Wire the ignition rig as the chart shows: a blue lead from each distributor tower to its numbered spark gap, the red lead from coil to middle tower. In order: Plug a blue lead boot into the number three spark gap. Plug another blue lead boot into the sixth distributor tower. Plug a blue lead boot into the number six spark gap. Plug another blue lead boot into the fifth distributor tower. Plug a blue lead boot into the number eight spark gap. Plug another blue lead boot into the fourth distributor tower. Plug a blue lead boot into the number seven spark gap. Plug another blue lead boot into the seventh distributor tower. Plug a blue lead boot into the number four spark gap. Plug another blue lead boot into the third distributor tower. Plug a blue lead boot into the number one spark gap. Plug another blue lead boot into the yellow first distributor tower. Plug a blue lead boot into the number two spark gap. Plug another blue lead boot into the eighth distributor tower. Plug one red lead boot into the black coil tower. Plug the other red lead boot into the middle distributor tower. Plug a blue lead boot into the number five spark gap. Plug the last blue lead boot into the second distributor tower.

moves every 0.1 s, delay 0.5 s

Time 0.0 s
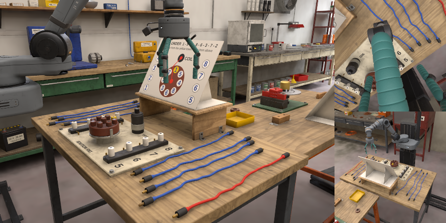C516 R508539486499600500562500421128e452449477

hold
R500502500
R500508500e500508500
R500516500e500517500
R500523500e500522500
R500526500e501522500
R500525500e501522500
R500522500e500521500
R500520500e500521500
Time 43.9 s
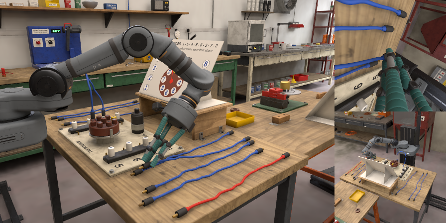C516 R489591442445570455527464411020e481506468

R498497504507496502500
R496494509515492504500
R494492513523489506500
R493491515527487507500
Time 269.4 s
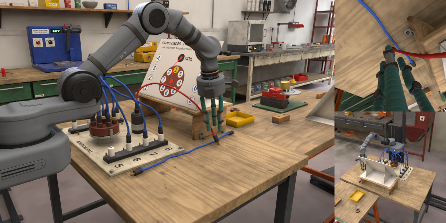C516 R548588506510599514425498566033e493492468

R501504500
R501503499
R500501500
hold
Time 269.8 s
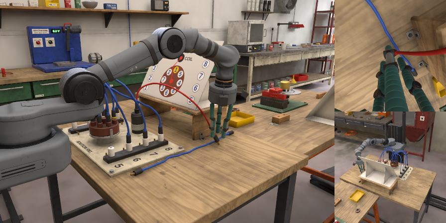C516 R551597508497599514420489559033e503508469

hold
hold
hold
R500499500
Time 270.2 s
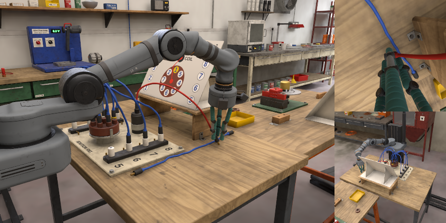C516 R551599508496599515420488559021e504509469

R500497500
R500495500
R500491500
R500487500
R500484500
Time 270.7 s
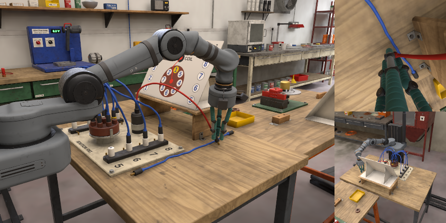C516 R551599508497599515420488559019e504508469

R500483500
R500484500
R500488500
R499494500
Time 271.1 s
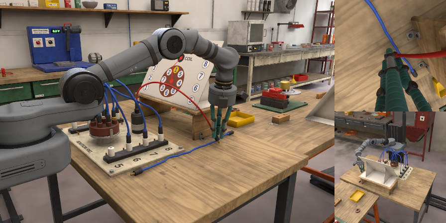C516 R551596508497599515420488559019e503507469

hold
R500500500
hold
hold
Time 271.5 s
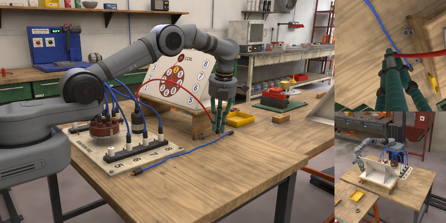C516 R551589508497599515420488559019e502505468

hold
hold
hold
hold
hold
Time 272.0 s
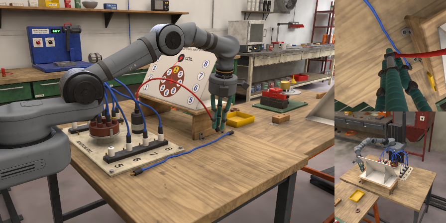C516 R551588508497599515420488559019e502505468

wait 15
R502485495
R501469490500498501500
R486458489499495503500
R468456494498491506500
R454458502497488508500
R446464506497488509500
R441469507498487510500
R439472506499486510500
